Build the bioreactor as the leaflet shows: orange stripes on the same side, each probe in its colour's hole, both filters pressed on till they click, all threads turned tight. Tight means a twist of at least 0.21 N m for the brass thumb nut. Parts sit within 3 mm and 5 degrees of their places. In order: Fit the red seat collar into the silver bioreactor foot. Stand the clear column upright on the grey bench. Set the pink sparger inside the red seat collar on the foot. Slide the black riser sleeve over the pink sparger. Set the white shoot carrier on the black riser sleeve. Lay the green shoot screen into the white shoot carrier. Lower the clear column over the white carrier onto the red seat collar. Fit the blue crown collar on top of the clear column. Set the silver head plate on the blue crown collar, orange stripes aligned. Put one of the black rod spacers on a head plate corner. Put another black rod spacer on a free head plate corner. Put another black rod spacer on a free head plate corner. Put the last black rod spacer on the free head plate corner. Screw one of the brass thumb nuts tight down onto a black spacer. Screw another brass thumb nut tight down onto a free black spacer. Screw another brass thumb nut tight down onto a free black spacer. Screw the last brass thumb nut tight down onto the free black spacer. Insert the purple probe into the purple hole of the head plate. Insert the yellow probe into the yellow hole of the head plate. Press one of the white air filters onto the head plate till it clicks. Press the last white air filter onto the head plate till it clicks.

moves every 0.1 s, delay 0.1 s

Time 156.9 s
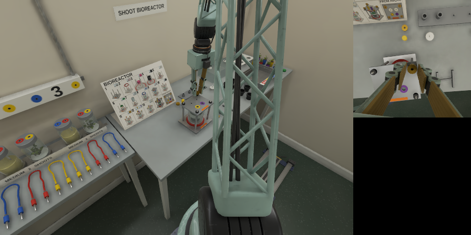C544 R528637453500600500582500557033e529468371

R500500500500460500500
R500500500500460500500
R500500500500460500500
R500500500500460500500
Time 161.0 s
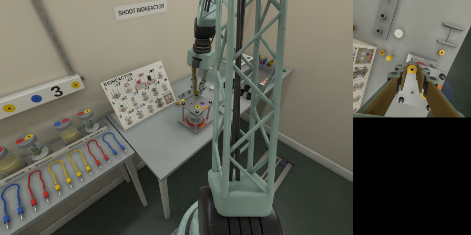C544 R528637453500600500582500443025e529468371

R500500500500538500500
R500500500500540500500
R500500500500540500500
R500500500500540500500
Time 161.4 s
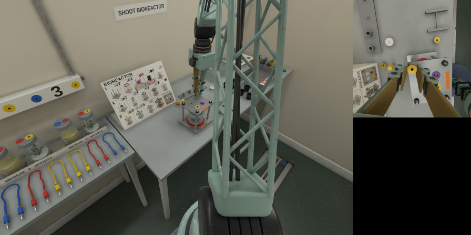C544 R528637453500600500543500410025e529468371

R500500500500540500500
R500500500500540500500
R500500500500540500500
R500500500500540500500
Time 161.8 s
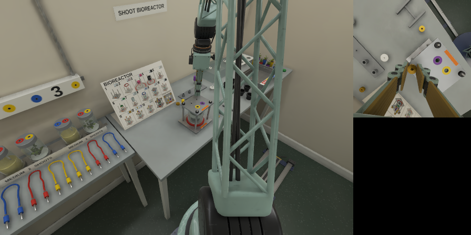C544 R528637453500600500485500401025e529468371

R500500500500540500500
R500500500500540500500
R500500500500540500500
R500500500500540500500
